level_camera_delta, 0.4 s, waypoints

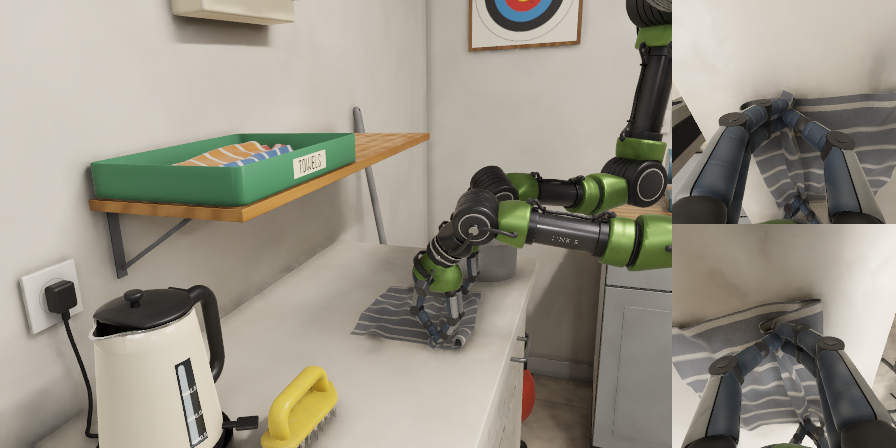R 240 458 1095, 0 100 0, 87 0 -49, 0, tips 0 -11 145, 12 1 146, -12 3 147. L 161 458 902, 1 100 0, -82 1 57, 0, tips 0 7 144, 12 -3 146, -12 -3 146. Base. Camera 482, -1 26 96, 100 5 0

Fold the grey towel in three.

R492502504502500504500t500499498i500509499m500508499 L494502504503500505501t500504499i500492499m500492499 B500500500
